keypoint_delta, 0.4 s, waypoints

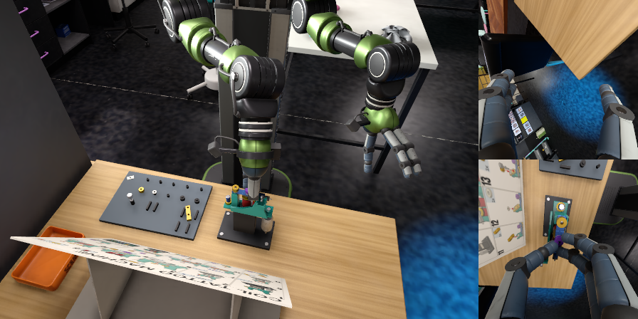R 31 515 411, 0 100 5, 1 -5 100, 0, tips 0 -9 144, 12 13 146, -12 3 144. L 343 525 480, 20 72 -66, -21 69 69, 126, tips 0 75 145, 12 -74 147, -12 -74 147. Base. Camera 1533, 1 72 69, 100 -1 0

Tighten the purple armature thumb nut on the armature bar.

R496500498497501502513501499t500521488i500481491m500486493 L500500500i500500500m500500500 B500500500
